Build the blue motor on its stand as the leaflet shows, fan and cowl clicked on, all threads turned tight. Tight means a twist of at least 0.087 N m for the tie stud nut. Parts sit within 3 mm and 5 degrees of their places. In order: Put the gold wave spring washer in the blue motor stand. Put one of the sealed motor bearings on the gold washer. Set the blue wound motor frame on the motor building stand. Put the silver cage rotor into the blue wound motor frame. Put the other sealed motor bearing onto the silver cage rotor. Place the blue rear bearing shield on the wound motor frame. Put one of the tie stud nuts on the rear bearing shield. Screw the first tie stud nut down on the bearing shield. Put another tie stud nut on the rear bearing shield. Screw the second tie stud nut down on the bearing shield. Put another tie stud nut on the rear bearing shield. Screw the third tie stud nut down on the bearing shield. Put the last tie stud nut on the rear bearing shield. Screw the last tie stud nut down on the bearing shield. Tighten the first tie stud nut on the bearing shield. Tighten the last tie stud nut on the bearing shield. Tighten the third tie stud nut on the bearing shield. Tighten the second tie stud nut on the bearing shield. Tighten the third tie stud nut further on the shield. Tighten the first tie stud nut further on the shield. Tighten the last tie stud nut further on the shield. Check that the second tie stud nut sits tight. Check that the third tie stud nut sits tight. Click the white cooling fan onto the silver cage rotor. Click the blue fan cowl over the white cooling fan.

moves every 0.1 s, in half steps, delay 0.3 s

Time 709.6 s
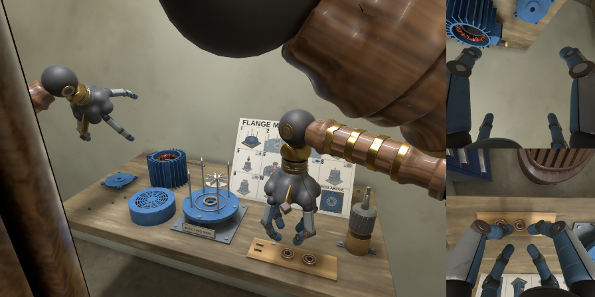C522 R536617391501600500460500592047t500467679i533500679m500533679r467500679e594543306 L396563485505557582427558464196t500610679i610500679m500390679r390500679e313567376

R500512500
hold
hold
hold
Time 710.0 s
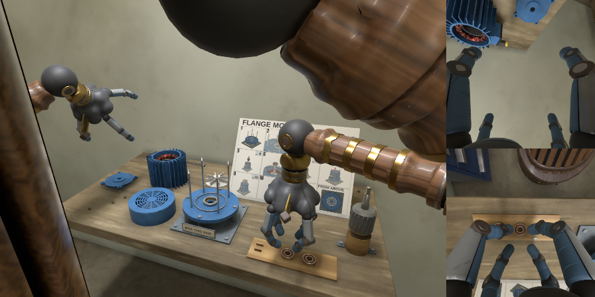C522 R536622391501600500460500592047t500467679i533500679m500533679r467500679e593545305 L396563485505557582427558464196t500610679i610500679m500390679r390500679e313567376

R501516496500502500500
R502536494499502502500
R501542496
R501538498
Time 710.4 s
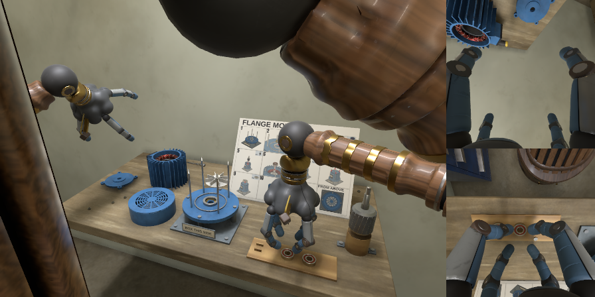C522 R536623392501600500460500592047t500467679i533500679m500533679r467500679e593545305 L396563485505557582427558464196t500610679i610500679m500390679r390500679e313567376

R499528497
R498516499
R500506500
hold
